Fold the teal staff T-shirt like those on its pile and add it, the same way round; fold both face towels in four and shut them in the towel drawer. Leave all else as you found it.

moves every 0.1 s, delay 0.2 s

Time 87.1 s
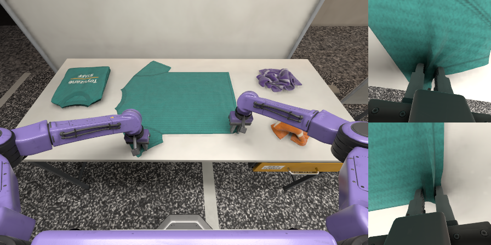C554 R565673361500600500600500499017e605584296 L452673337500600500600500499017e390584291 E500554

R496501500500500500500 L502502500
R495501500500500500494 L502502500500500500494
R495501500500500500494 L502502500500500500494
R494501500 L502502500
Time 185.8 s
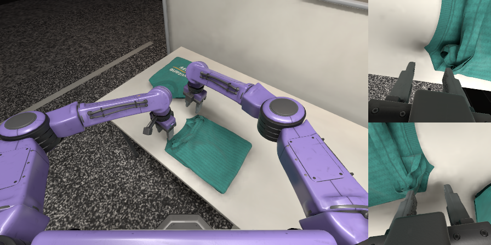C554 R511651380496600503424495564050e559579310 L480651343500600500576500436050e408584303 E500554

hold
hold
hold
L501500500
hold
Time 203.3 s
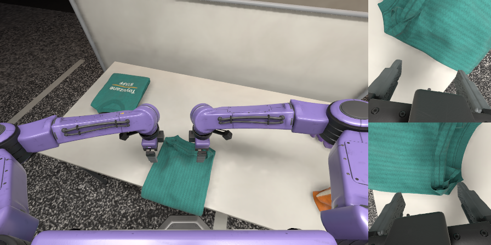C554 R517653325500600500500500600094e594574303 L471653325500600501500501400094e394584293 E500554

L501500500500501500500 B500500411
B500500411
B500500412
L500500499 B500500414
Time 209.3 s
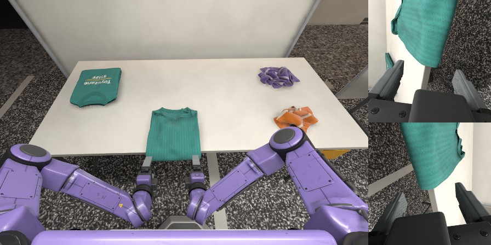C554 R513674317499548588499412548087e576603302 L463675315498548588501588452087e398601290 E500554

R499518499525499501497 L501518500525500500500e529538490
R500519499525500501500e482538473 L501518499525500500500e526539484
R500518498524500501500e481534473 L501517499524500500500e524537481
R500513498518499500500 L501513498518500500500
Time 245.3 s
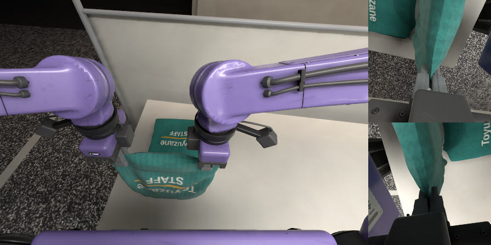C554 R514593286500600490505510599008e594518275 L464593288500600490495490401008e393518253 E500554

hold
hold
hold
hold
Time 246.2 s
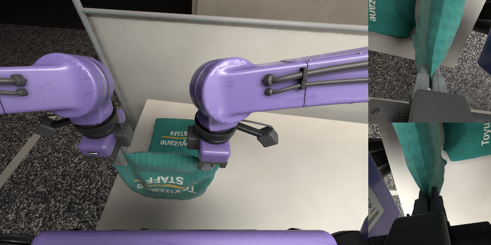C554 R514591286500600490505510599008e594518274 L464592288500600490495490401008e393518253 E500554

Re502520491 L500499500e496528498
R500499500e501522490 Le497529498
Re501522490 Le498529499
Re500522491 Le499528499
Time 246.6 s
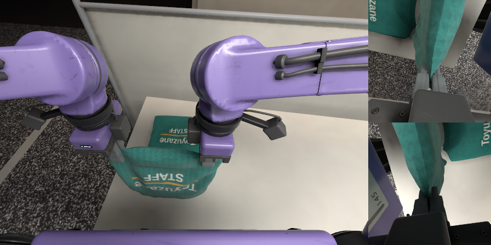C554 R514585286500600490505510599008e594516272 L464585288500600491495491401008e392518252 E500554

Re500520492 L500500500e499525499
R500500500e499517493 Le500522499
R500501500e499514494 L500501500e500517500
Re499510496 Le500513500
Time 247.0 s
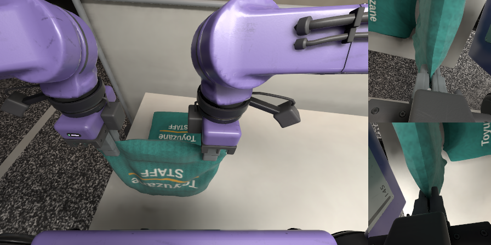C554 R514576286500600490505510599008e595515269 L464576288500600490495490401008e391520252 E500554

hold
hold
hold
hold
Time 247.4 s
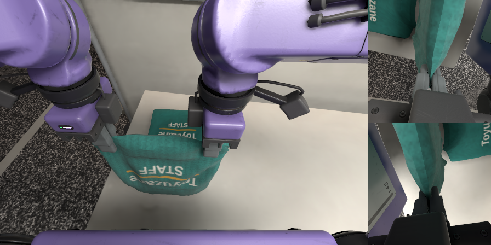C554 R514573286500600490505510599008e594514268 L464573288500600490495490401008e391519252 E500554

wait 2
R500504505499501500500 L500504505499501500500e499504510
R501509510498501500500 L500509511498501500500e498508519
R501513515497501500500 L500513516497501500500e498511527
R501515518497501501500 L500515519497501500500e498514530
R501515519497501501500 L501515520497501500500e499515530
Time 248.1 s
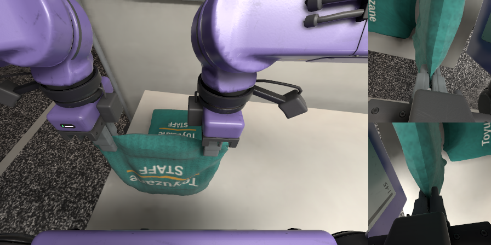C554 R514574287500599490506510599008e594515269 L464574290500599490495490401008e391520254 E500554

R501515519497501501500 L501514520497501500500e500515529
R501514519 L501514519e502513525
R501515519 L501514520e503510521
R501515520 L501515521
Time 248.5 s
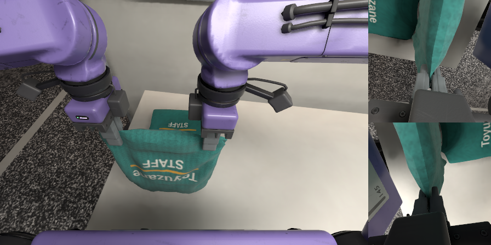C554 R514578292499599486506514599008e594517273 L464578295499599486494486401008e391524263 E500554

R501515521 L501515521
R502515522 L501515521
R502515522 L501515521
R502516522 L501516522
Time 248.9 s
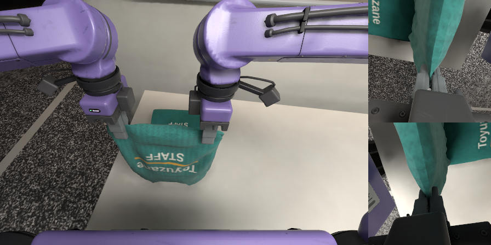C554 R514583298499599485506515599008e593519277 L464583302499599485494485401008e392527269 E500554

R502517523499501500500 L502517523499501500500
R502518523 L502518523
R502518523 L502519523
R502520524499500500500 L501520524499500500500
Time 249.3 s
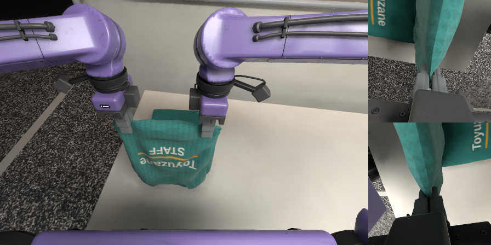C554 R515588305499599485506515599008e592522281 L465588308499599485494485401008e393528273 E500554

R502520524 L501520524
R501521524499500500500e495515517 L501521525499500500500
R501521525499501500500 L502521525499500500500
R502522526 L502522526
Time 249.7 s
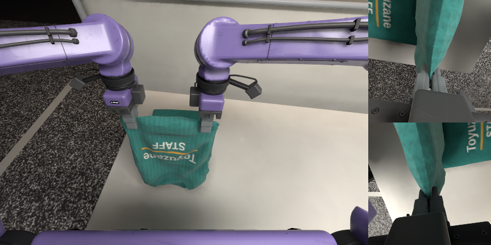C554 R515594313499599483506517598008e590525285 L465594316499599483494483402008e396530279 E500554

R502523526499501500500 L502522526
R502523527 L502523527499500500500
R502524527499500500500 L501524527
R502525528 L501525528
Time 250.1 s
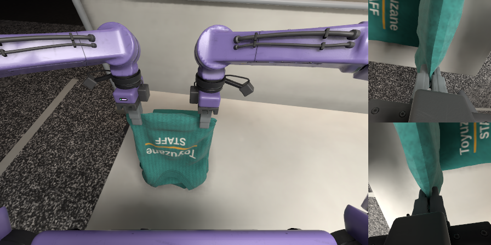C554 R516600321499598482506518598008e588529290 L466600324499598482494482402008e399533284 E500554

R502525528499500500500 L502525528
R502525529 L502526529499501500500
R502524527499501500500e492520515 L502525527
R502519519 L501518520
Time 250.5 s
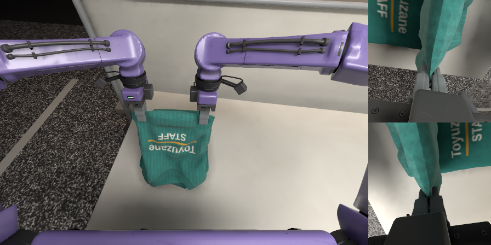C554 R516608329499598481506519598008e585534295 L466608332499598481494481402008e404537290 E500554

R501511511
hold
L500501500
hold
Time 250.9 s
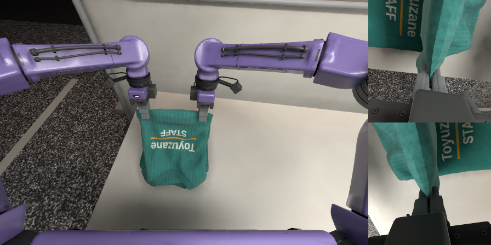C554 R517614336499598480506520598008e583539299 L467614339499598480493480402008e407540294 E500554

R500500500500500500500
hold
hold
hold
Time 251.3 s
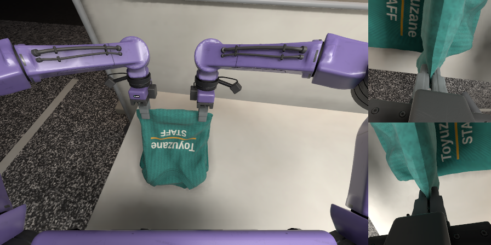C554 R517614337499598480507520598008e583539299 L467615340499598480493480402008e408541295 E500554

hold
hold
hold
R500491495 L500490495
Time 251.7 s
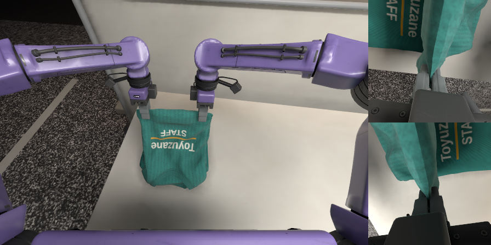C554 R517615337499598480506520598008e583540299 L467615340499598480493480402008e408541295 E500554

R500482490 L499482490
R499475487 L499474487
R499473486 L499473486e493489489
R500475489 L499475489e495491491
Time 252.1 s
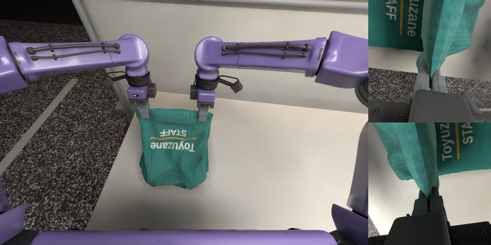C554 R516612335499598481506519598008e583538298 L466612338499598480493480402008e407540294 E500554

R500477493 L499477493e496493493
R500480496 L500480496
R500482498 L500482498
R500483499 L500483500
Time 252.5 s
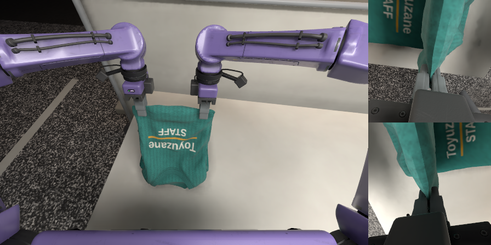C554 R516603332499598481506519598008e585533295 L466603335499598480493480402008e405536290 E500554

R500485501 L500485501
R500486503 L500486503
R500489504 L500489504
R501492504
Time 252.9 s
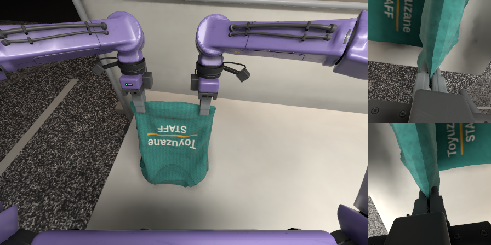C554 R516599332499598480506520598008e584532294 L466599335499598480493480402008e406534290 E500554

L500496502
hold
hold
hold
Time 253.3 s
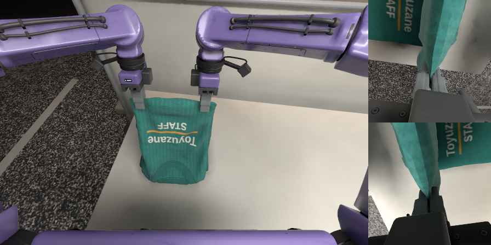C554 R516597333499598480506520598008e584531294 L466597336499598480493480402008e407533289 E500554

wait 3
R500500499
hold
R500500503 L500500503
R501500508 L501500508
R501500513 L501500512
R501500515 L501500515
R501500516e494507507 L501500516
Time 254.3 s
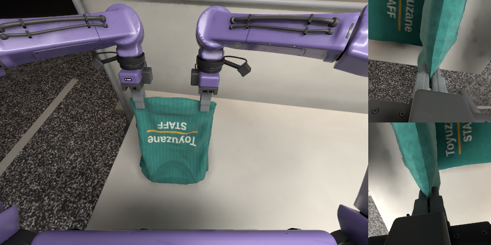C554 R516597334499598480506520598008e583531294 L466597337499598480493480402008e407533290 E500554

R501500516 L501500516
R501499515 L501499516
R501499516 L501499516
R501499512 L501500512
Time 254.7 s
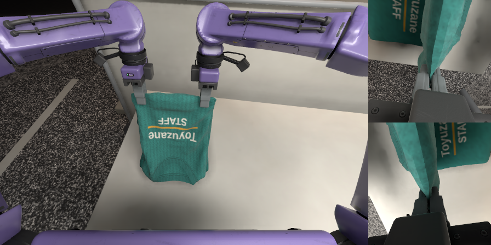C554 R517597338499598480506520598008e581533296 L467597341499598480493480402008e410534292 E500554

L501500507
R500500503 L500500503
hold
R500500500
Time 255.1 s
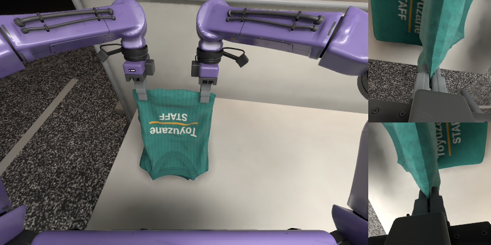C554 R517597342499598480506520598008e580534297 L467597345498598480493480402008e412535294 E500554

hold
hold
hold
hold
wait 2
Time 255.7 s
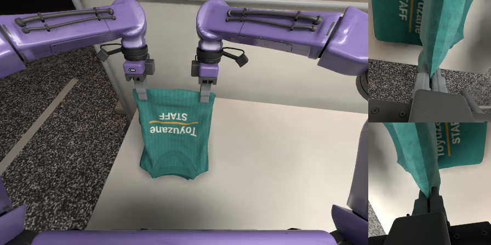C554 R517597343499598480506520598008e579534297 L467597346499598480493480402008e413535294 E500554

R501506504 L500506504
R501513508 L501513508
R501519512 L501519512
R501522514 L501523514
R501524514 L501524514e505516511
R501524514 L501524514
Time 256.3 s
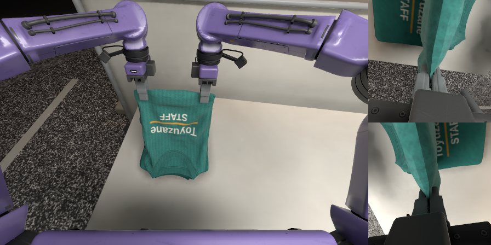C554 R517599345499598480506520598008e579535299 L467600348499598480493480402008e414536296 E500554

R501525513 L501524514
R501525514 L501525514
R501527514 L501527514
R501528515e494520510 L501528515
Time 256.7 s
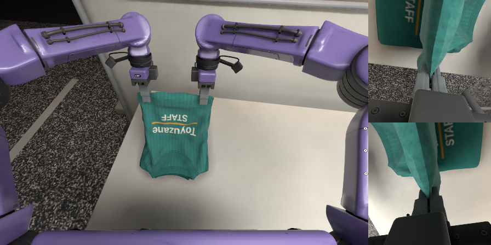C554 R517608349499598480506520598008e576541302 L467608353499598480493480402008e416542300 E500554

R501530515 L500529515
R501530516 L501531515
R501531516 L501531515
R501531515 L501531516
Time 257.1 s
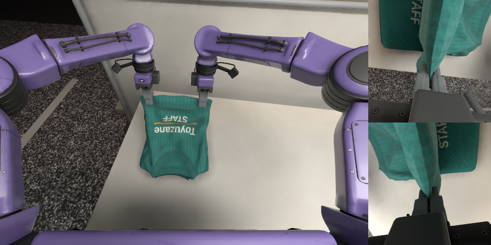C554 R518615353499598480506520598008e575545304 L468615357499598480493480402008e418546302 E500554

R501531515 L501530515
R501529514 L501529515e511523509
R501527514 L501528514
R501526513 L501526513
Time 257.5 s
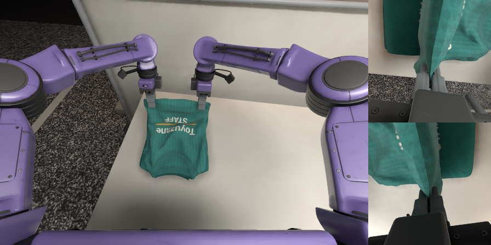C554 R518626359499598480506520598008e571553307 L468626362498598480493480402008e423553306 E500554

R501525513 L500525512
R501524512 L501524512
R501522511 L500523511
R501522511 L501522511
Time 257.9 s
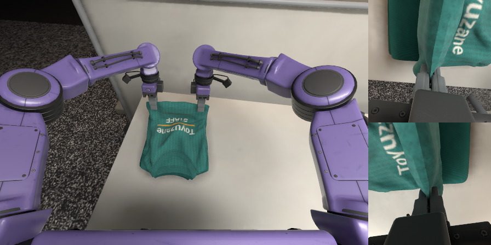C554 R518634363499598480506520598008e568558309 L468633366499598480493480402008e426559308 E500554

R501521510 L500520511
R501520510 L501520510
R501519509 L501519509
R501518509 L501518508
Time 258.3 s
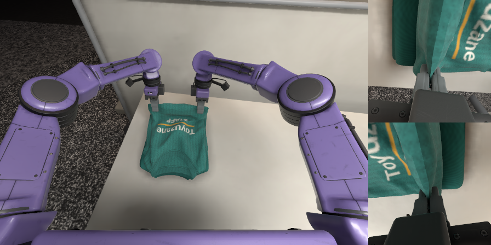C554 R518640366499598480506520598008e564563310 L469641369499598480493480402008e430564309 E500554

R500517508 L500517508
R501516507 L500516508
R500515507 L500515507
R501514506 L501514506
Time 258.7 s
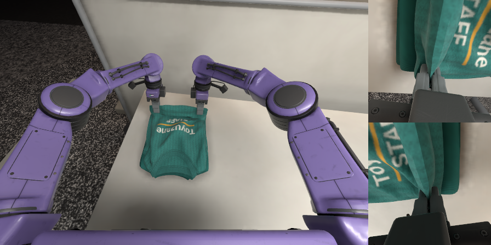C554 R519646369499598480506520598008e560569310 L469646372499598480493480402008e435569310 E500554

R501510505 L500510504
L500506503
hold
hold
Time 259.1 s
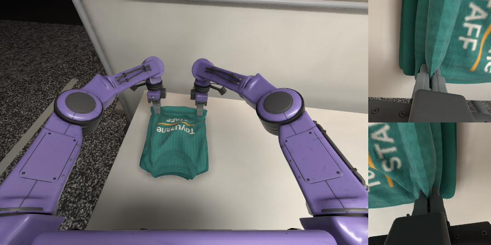C554 R519651371499598480506520598008e557574310 L469651374499598480493480402008e439575310 E500554

hold
hold
hold
hold
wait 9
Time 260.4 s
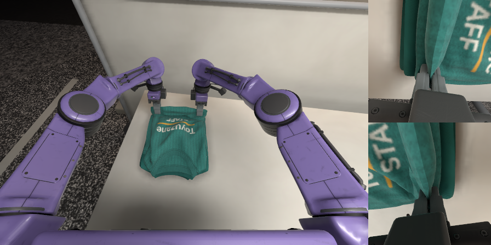C554 R519651371499598480506520598008e556574310 L469651375499598480493480402008e440575310 E500554

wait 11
R500500501 L500499501
R500499503 L500499503
R500498505 L500498505
R500498506500500500510 L500498506500500500510
R500498507501500500507 L501498507502500500507
R501498507503500500513 L501499507503500500511
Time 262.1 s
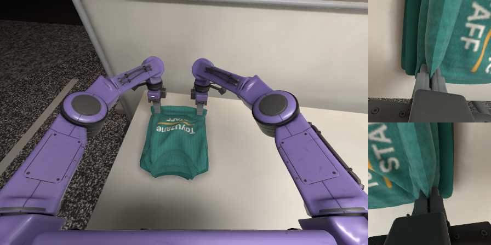C554 R519651372499598480506520598008e555575310 L469651376499598480493480402010e441575310 E500554

R500498508505500500500 L501498508505500500500
R501498509506500499528 L501498509505500500525
R501498511506500499500 L501498510506500500500
R501498512506500499515 L501498511506500500515
